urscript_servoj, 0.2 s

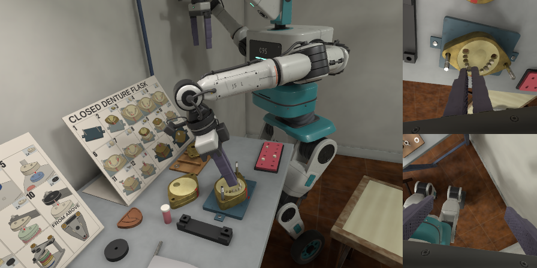R joints 158 48 -114 106 -41 106 -124, 311 -230 335, 0 0 -100, 0 -100 0, 128. L joints 103 33 -115 50 105 -104 -16, 531 385 78, -31 15 -94, -47 -88 2, 8. Torso joints 318. Base. Camera 786 852 497, -32 -83 -46, -91 41 -9
servoj([2.7531, 0.8343, -1.9850, 1.8536, -0.7078, 1.8574, -2.1610]) # right
rq_move(0) # right
servoj([1.8005, 0.5807, -2.0059, 0.8669, 1.8399, -1.8066, -0.2753]) # left
rq_move(240) # left
set_torso([0.318])
set_base([0.000, 0.000, 0.0000])

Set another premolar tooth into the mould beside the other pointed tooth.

servoj([1.7778, 0.5701, -2.0091, 0.8513, 1.8195, -1.7851, -0.2932]) # left
rq_move(255) # left
set_base([0.000, 0.000, 0.0001])
